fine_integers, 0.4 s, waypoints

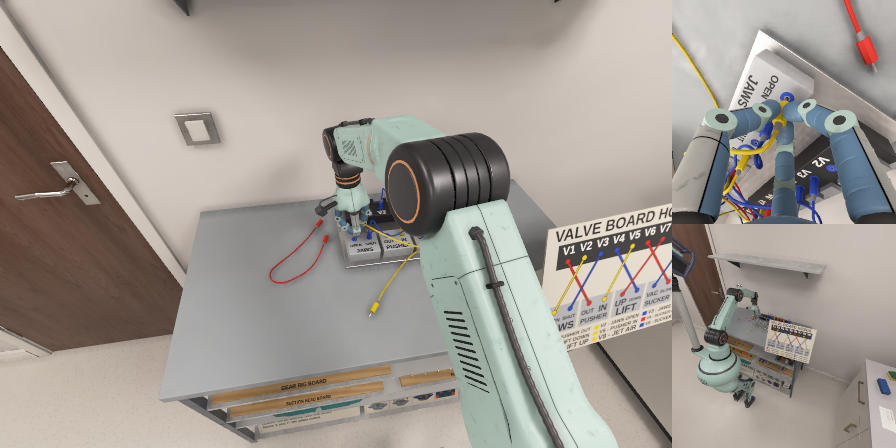R 559 97 938, -17 -12 -98, 98 3 -17, 6, tips 0 -12 147, 7 3 145, -11 8 147. Base. Camera 50 202 1523, 67 -7 -73, -10 -99 0
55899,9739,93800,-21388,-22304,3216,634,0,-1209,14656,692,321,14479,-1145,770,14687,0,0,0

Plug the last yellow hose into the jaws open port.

55896,9740,94000,-21373,-22291,3236,0,0,-212,14161,-168,-58,14122,83,-197,13992,-1,2,1
